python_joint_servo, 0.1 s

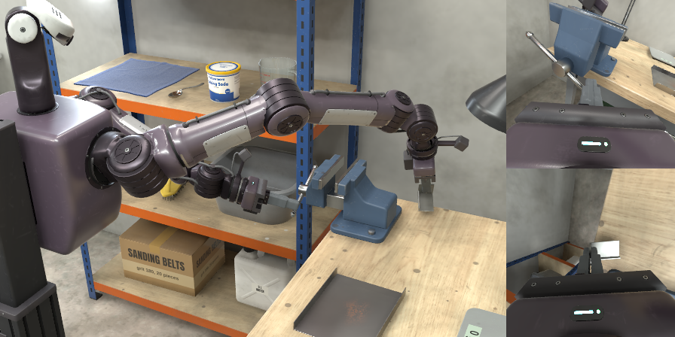R joints -58 133 4 43 -22 50 8, 604 -668 58, 36 -5 -93, -89 -31 -33, 2. L joints 84 -16 -113 78 6 -25 105, 417 -400 39, 35 -90 -27, -90 -40 17, 0. Torso joints 664. Camera -819 -977 830, 78 43 -45, 47 -88 -3
right.servo_j([-1.007, 2.315, 0.072, 0.754, -0.392, 0.866, 0.134])
right.gripper.move(0.002)
left.servo_j([1.460, -0.271, -1.970, 1.365, 0.100, -0.444, 1.837])
left.gripper.move(0.000)
torso.move(0.664)

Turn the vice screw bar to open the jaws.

right.servo_j([-0.892, 2.363, 0.004, 0.796, -0.484, 0.905, 0.133])
right.gripper.move(0.001)
left.servo_j([1.350, -0.269, -1.977, 1.282, 0.137, -0.386, 1.736])
